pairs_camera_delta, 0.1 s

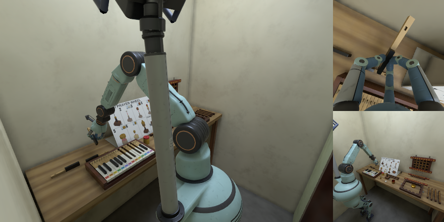R -456 167 1017, -48 69 55, 68 -11 73, 5, tips 0 -15 146, 6 6 144, -4 7 144. Base. Camera 649, 1 -93 -37

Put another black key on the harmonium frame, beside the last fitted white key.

position x=+35 y=-36 z=+2 rotation rx=+7.3 ry=-2.2 rz=+7.3 grip=+16 thumb thumb_x=+0 thumb_y=+25 thumb_z=-15 index index_x=-24 index_y=-17 index_z=-21 middle middle_x=+25 middle_y=-18 middle_z=-23
